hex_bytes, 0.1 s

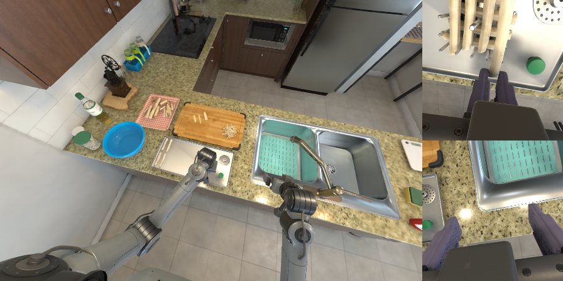R 292 653 137, 13 87 48, 97 0 -26, 94. L -18 808 225, 0 100 0, 97 0 -25, 13. Base. Head 15 63. Camera 1814, 0 89 45, 100 0 0

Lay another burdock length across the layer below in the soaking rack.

8008008008008008000008008018A9800800800E25800800800800800
